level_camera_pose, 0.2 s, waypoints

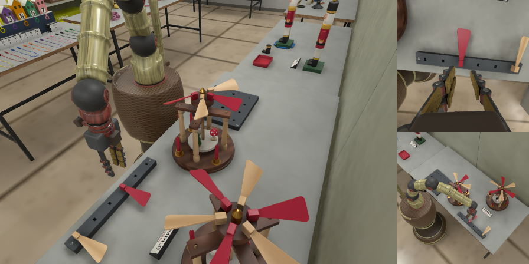R -292 580 495, -6 100 3, -35 0 -94, 34. Base. Camera 726, -2 66 75, 100 3 0
R427645374494600503465500406034 B500500500

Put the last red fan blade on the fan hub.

R427657374494600503460500408034
